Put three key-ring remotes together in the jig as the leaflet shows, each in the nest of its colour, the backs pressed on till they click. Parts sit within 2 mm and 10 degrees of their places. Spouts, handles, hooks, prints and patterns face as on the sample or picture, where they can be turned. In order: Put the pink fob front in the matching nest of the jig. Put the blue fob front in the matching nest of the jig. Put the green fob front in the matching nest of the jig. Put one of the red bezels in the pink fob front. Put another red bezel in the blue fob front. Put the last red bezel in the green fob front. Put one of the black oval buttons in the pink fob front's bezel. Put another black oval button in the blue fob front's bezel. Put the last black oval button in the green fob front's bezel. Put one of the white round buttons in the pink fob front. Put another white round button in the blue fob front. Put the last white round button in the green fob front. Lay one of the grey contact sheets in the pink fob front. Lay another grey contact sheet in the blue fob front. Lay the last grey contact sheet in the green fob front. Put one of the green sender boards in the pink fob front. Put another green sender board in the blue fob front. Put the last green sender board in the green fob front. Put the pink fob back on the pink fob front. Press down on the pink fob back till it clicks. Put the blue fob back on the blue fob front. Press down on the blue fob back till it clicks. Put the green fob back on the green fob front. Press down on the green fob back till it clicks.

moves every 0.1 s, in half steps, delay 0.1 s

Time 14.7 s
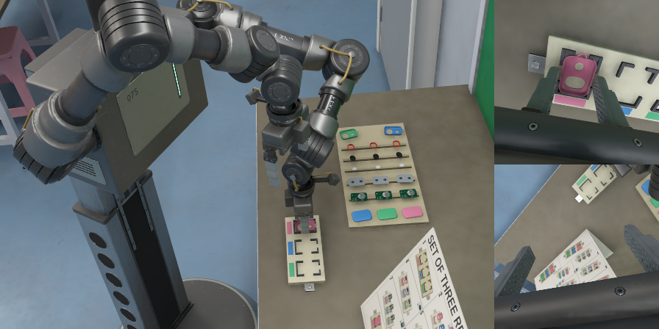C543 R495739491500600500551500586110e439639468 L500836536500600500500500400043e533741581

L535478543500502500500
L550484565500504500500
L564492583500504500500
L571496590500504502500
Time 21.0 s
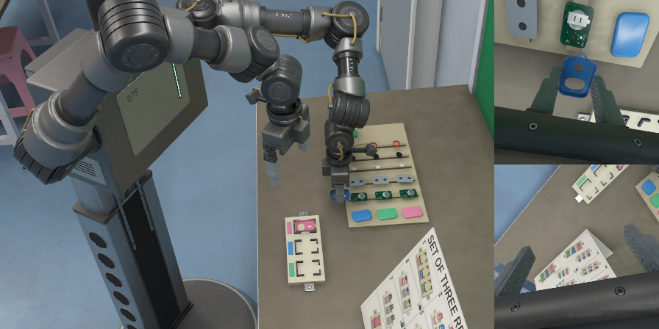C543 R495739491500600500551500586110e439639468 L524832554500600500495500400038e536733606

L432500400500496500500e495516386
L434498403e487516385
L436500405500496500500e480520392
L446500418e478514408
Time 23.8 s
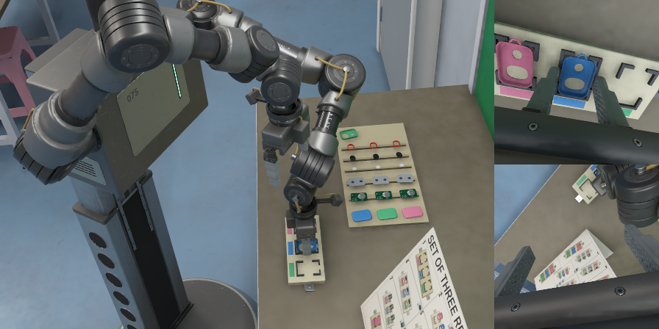C543 R495739491500600500551500586110e439639468 L501837518500600500500500400043e529742566

L499488504
L505480511
L509476523500498500503
L518478551
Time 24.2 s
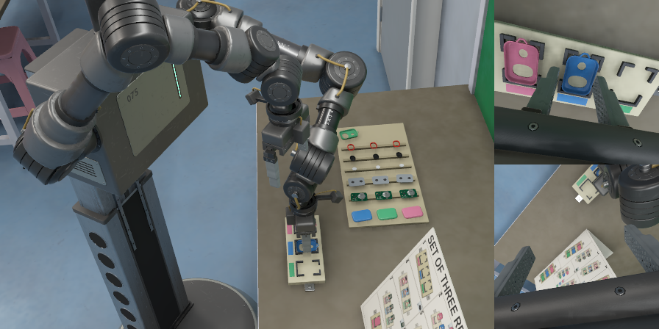C543 R495739491500600500551500586110e439639468 L501835520500600500500500400043e530741567

L526482576500496500500
L536490597500496500500
L540496608500494500500
L540500612
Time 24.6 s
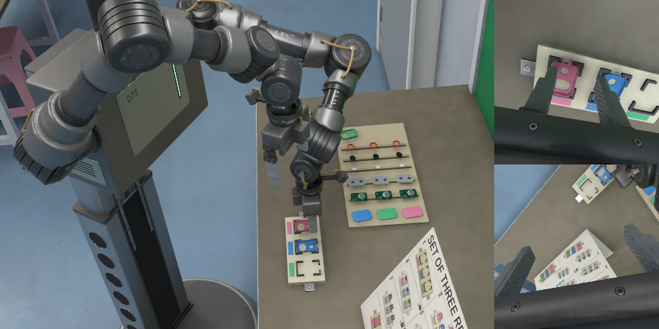C543 R495739491500600500551500586110e439639468 L507831535500600499503499400046e534738580

L538500612502496500500e507482620
L538500610502494500500e501476619
L542500612500494500500
L542500612500494500500
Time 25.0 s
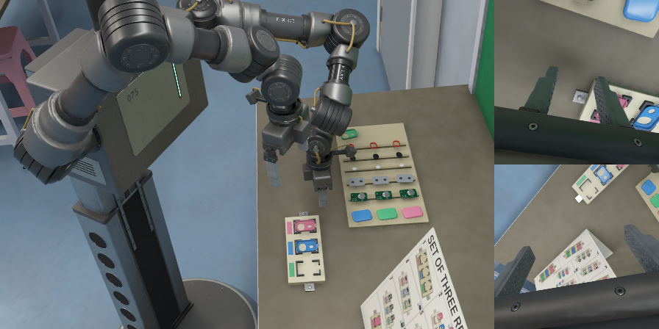C543 R495739491500600500551500586110e439639468 L514832557500600500506500400046e535735604

L540500612500496500500
L540500612500494500500
L540500612
L538500610500494500500
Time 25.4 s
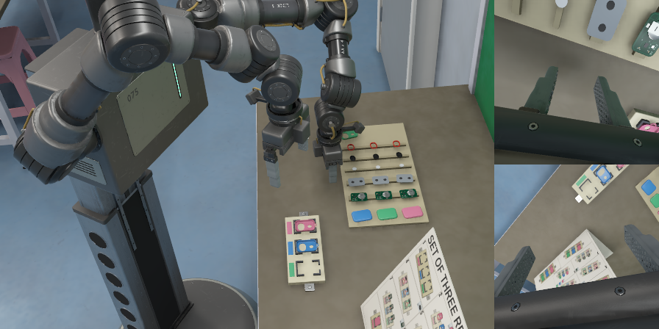C543 R495739491500600500551500586110e439639468 L523832579500600500510500400046e530731629

L540500610e456470591
L538500610500494500500e455470581
L540500610e454474573
L538500610500494500500e455474565
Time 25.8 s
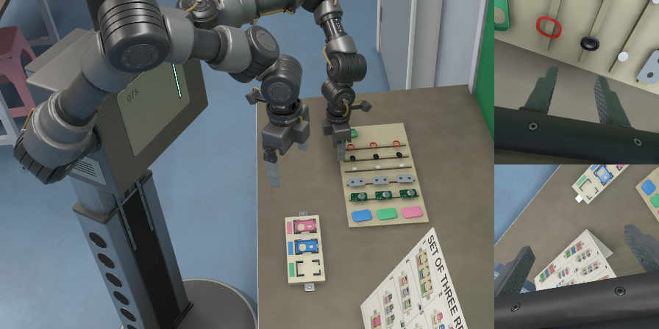C543 R495739491500600500551500586110e439639468 L530832601500600500513500401046e522725647

L537500604e459482553
L533502589500496498500e467488540
L527506572502496498500
L518508551
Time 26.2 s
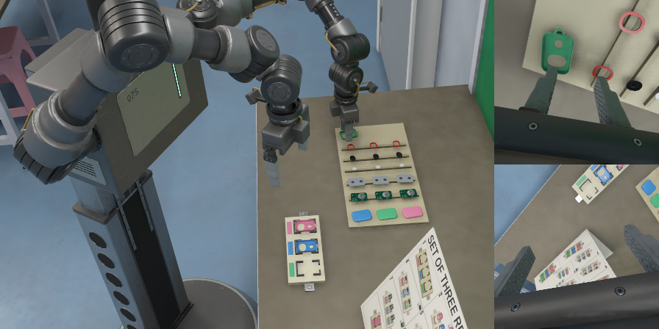C543 R495739491500600500551500586110e439639468 L537832620500600499516499401046e514721658

L512508532500498500500
L506508515
hold
hold
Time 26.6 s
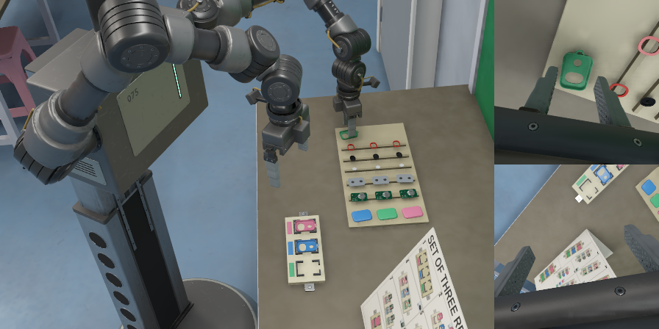C543 R495739491500600500551500586110e439639468 L540834626500600500517500402046e511721661

L498500500
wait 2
L500500500
L500502500500498500500
L500508500500496500500
L498514500500496500500
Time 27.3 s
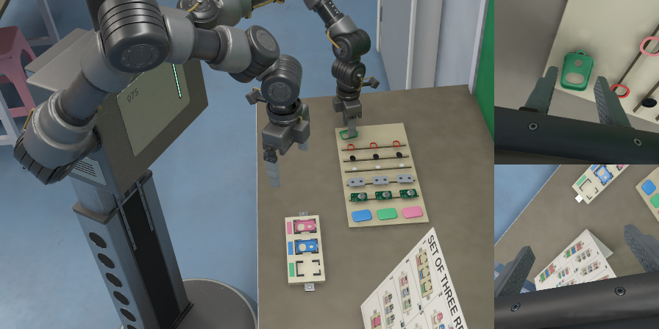C543 R495739491500600500551500586110e439639468 L539834626500600500518500402046e512721661

L498518500500496500500
L498518500
L500512500
L500506500
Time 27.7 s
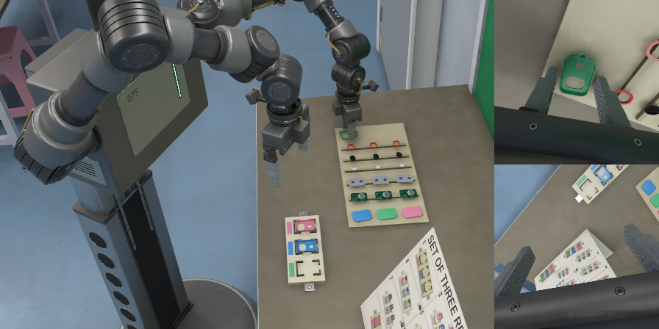C543 R495739491500600500551500586110e439639468 L539838627500600500520500402046e512723659

hold
hold
L500500500500500500490
hold
hold
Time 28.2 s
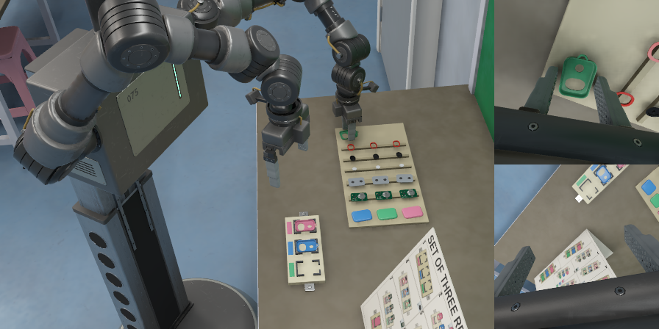C543 R495739491500600500551500586110e439639468 L539838627500600500520500402046e513723659

hold
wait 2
L498492498
L499484496
L496476487
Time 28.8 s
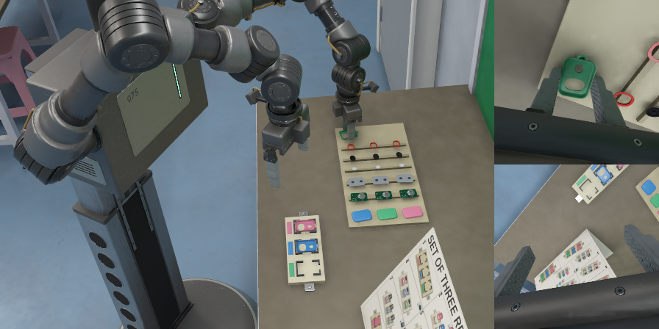C543 R495739491500600500551500586110e439639468 L539838626500600500520500402038e513723659

L491472473500502500500
L483474447
L476480420500504500500
L469488397500506500500
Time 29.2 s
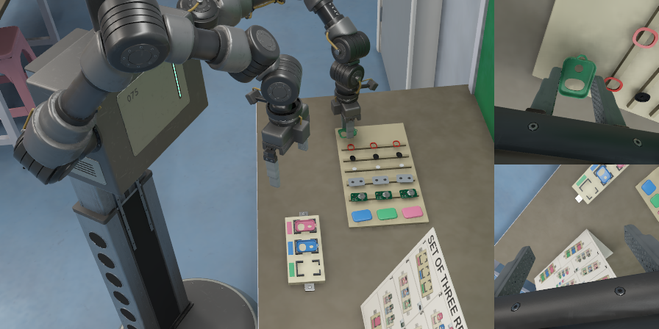C543 R495739491500600500551500586110e439639468 L537833621500600500519500402038e513722659

L466496387500506500500e548516438
L465500382500506500500
L465500382
L463500382500506502500
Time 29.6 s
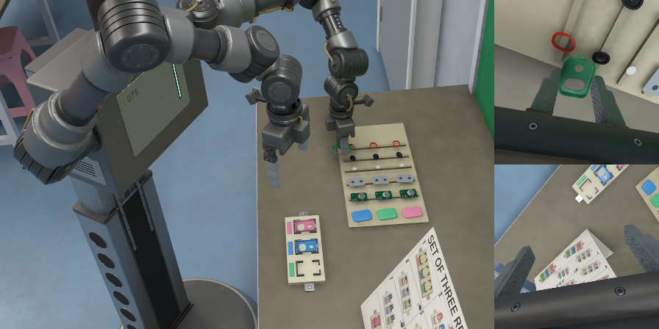C543 R495739491500600500551500586110e439639468 L531832600500600500516500401038e521725648

L463500382500506502500
L463500384500506500500
L463500382500504500500e540520382
L463498382500506500500
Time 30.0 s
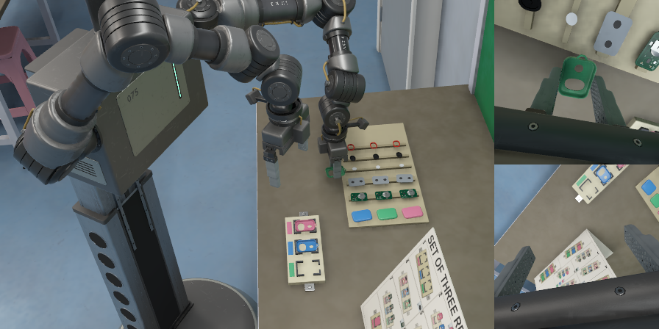C543 R495739491500600500551500586110e439639468 L524832577500600500512500401038e530731629

L465498382500506500500
L463500382500506500500
L463500380500504500500
L463500380500506500500
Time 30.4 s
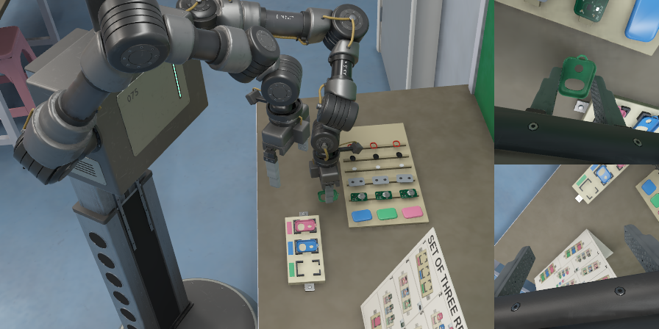C543 R495739491500600500551500586110e439639468 L517832554500600500508500400038e535734605

L463500382500506500500
L463500382500506500500e484506375
L465498384500504500500
L465498384500504500500
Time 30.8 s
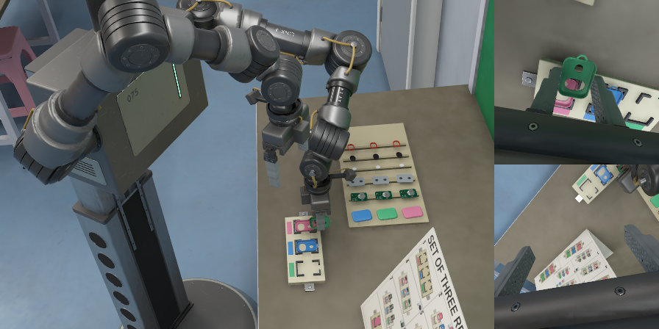C543 R495739491500600500551500586110e439639468 L510832531500600500505500400038e534738580

L466498393500504500500
L470502405498506500500
L478504424
L485508448
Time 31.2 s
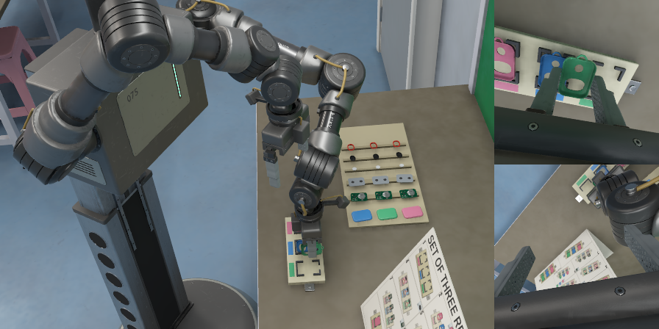C543 R495739490500600500551500586110e439639468 L503832509500600500501500400038e528739559

L490510468500502500500
L494514483
L497514494
L500512500
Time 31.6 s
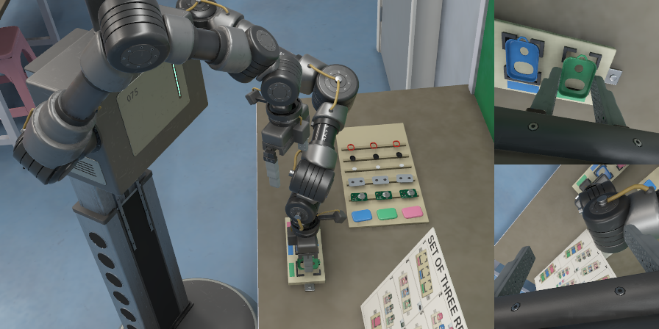C543 R495739491500600500551500586110e439639468 L501834501499600500500500400038e523740551

L502508502
hold
L500502500
hold
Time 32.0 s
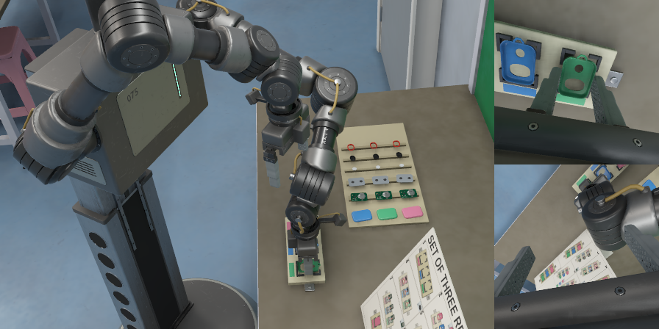C543 R495739491500600500551500586110e439639468 L501836501499600500500500400038e523741551

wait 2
L500504500
L500506500
L500508500
hold
